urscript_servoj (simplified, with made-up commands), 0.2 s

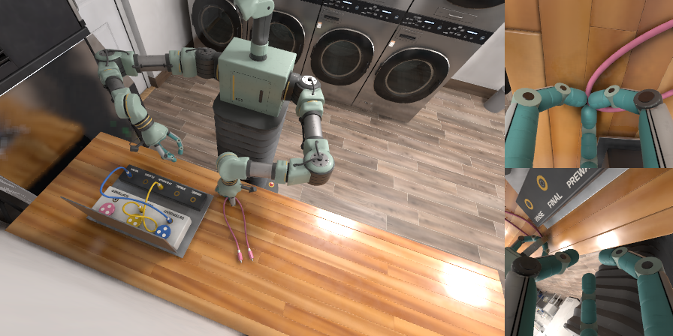R joints 95 64 -89 119 -90 76 6, 427 -196 111, 6 54 -84, -90 -33 -28, 28, tips 0 -22 146, 19 11 146, -19 11 147. L joints 92 22 -99 103 -120 98 86, 470 57 5, 0 0 -100, 81 58 0, 5, tips 0 8 133, 10 -5 133, -10 -6 134. Torso joints 478. Base. Camera 832 208 866, -52 -11 -85, -32 94 8
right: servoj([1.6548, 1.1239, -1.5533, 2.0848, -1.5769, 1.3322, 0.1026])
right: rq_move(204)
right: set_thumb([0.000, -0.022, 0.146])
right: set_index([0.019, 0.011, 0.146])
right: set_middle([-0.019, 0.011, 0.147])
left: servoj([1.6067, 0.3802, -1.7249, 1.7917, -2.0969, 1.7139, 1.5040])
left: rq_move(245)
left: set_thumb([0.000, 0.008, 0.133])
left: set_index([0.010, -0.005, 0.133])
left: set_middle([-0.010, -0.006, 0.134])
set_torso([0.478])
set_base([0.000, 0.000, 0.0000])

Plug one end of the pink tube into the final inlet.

right: servoj([1.6553, 1.1261, -1.5528, 2.0880, -1.5770, 1.3318, 0.1035])
right: set_thumb([0.000, -0.022, 0.147])
left: servoj([1.7106, 0.3956, -1.6850, 1.8024, -2.0277, 1.7744, 1.4367])
left: rq_move(255)
left: set_thumb([0.000, 0.000, 0.127])
left: set_index([-0.003, 0.002, 0.124])
left: set_middle([0.003, 0.001, 0.124])
